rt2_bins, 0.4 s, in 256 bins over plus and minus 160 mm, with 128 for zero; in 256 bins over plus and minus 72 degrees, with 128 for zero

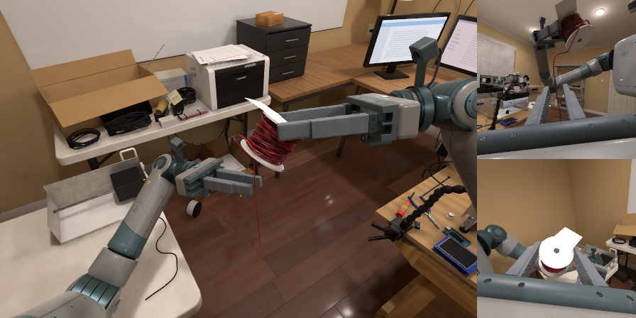R 487 39 534, -25 96 -13, 92 19 -35, 73. L 528 91 350, -26 -93 26, -92 32 21, 30. Head 14 39. Camera 139 21 747, 75 19 -63, 25 -97 0

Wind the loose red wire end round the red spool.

0 128 128 128 128 128 128 128 128 128 128 128 128 128 254 128 128
